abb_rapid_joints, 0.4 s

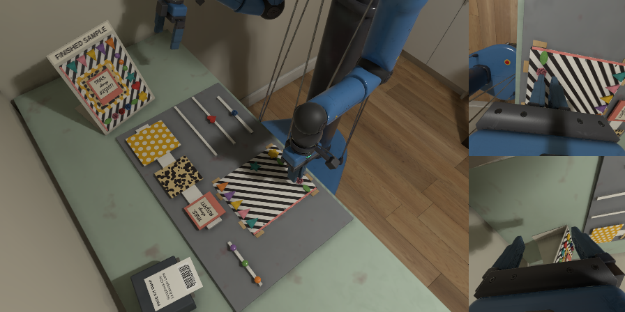R joints 25 -9 135 10 -106 -21, 397 -326 953, 37 0 -93, 0 100 0, 94. L joints 10 -15 122 -4 -102 -100, 351 277 846, 8 8 -99, 100 0 8, 13. Torso joints 703. Base. Camera 768 560 1692, -32 -43 -84, -81 59 0
T_ROB_R: MoveAbsJ [25.3,-9.0,135.1,9.5,-105.9,-21.1], vmax, fine, tool0;
T_ROB_R: g_MoveTo 94.0;
T_ROB_L: MoveAbsJ [9.7,-14.9,122.5,-3.9,-102.2,-100.3], vmax, fine, tool0;
T_ROB_L: g_MoveTo 13.1;
Set_torso [703.3];
Set_base [0.0,0.0,0.0];

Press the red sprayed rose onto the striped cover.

T_ROB_L: MoveAbsJ [9.7,-15.2,122.7,-4.2,-101.4,-100.7], vmax, fine, tool0;
T_ROB_L: g_MoveTo 6.1;
Set_base [0.1,0.1,0.0];
